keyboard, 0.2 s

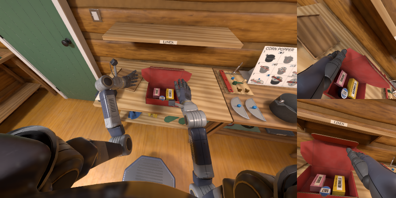R 153 471 383, -30 78 55, 38 -43 82, 28, tips 56 104 74, 26 140 101, 4 153 102, -18 145 98, -40 123 85. L -36 426 468, 96 26 14, 25 -48 -84, 29, tips 55 -104 75, 27 -143 97, 4 -153 102, -17 -145 98, -40 -122 85. Base. Head 8 53. Camera 636, 0 80 60, 100 0 0

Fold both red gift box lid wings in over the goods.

R> d25 r8 k4 e1 j11
